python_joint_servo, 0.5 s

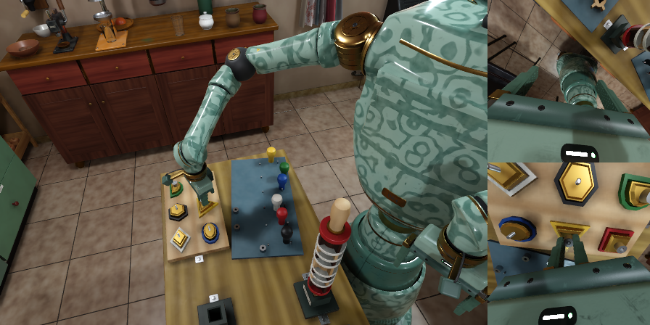R joints 65 60 -91 79 100 -73 47, 449 -430 61, -1 0 -100, -9 -100 0, 17. L joints 90 45 -104 142 102 -99 130, 282 157 220, 4 0 -100, 0 -100 0, 110. Torso joints 383. Base. Camera 687 140 810, -42 -58 -70, -78 63 -6
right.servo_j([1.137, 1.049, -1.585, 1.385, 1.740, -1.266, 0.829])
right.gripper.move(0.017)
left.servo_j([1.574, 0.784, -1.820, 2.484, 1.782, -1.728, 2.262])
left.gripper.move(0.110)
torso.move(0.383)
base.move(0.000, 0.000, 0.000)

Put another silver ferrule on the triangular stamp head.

right.servo_j([1.127, 1.042, -1.584, 1.372, 1.734, -1.253, 0.820])
right.gripper.move(0.000)
